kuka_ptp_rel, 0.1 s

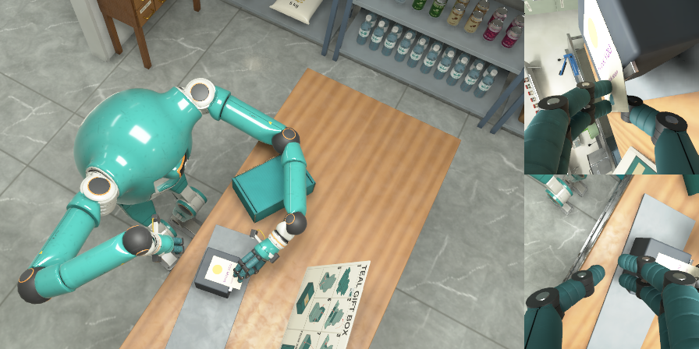R joints 110 98 -46 125 129 -91 19, 363 -219 181, 3 31 -95, 72 66 24, 13, tips 0 -16 145, 12 15 147, -12 15 147. L joints 104 38 -64 71 137 -54 -78, 559 -139 91, -18 -90 -40, 30 34 -89, 0, tips 0 7 144, 12 -7 146, -12 -6 145. Torso joints 382. Base. Camera 803 -440 1572, -25 37 -89, 79 61 4

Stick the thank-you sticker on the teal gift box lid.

R: GRIP(14.0)
L: PTP_REL {A1 0.38, A2 -0.06, A3 0.26, A4 -0.61, A5 0.08, A6 -0.60, A7 0.09}
L: GRIP(0.3)
